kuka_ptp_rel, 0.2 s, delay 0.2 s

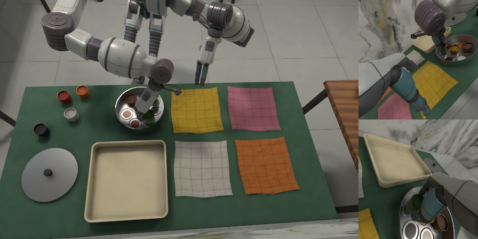R joints 135 -8 -98 82 71 -104 124, 706 277 889, -2 0 -100, 80 -60 -1, 32, tips 22 22 153, 22 92 155, 9 56 78. L joints 27 65 50 136 79 -103 26, 478 479 1010, 0 0 -100, -100 0 0, 119, tips 21 13 152, 30 -130 154, 6 -130 154. Torso joints 286. Base. Camera 1148 477 1850, -43 -5 -90, -22 97 5

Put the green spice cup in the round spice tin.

R: PTP_REL {A1 -1.33, A2 0.05, A3 0.81, A4 -0.04, A5 -1.49, A6 -0.79, A7 -0.22}
R: GRIP(16.9)
